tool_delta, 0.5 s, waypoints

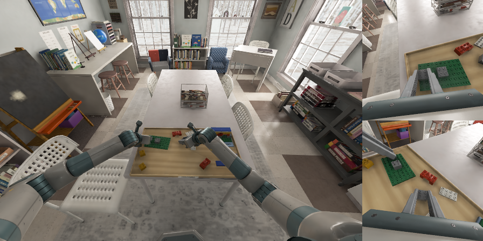R 11 681 537, -45 74 49, 74 0 68, 30. L -220 674 548, 10 76 64, 99 0 -15, 30. Base. Camera 713, 0 68 73, 100 0 0

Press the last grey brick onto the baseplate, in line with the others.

R501500500500500500490 L501500498501499500513 B500500500
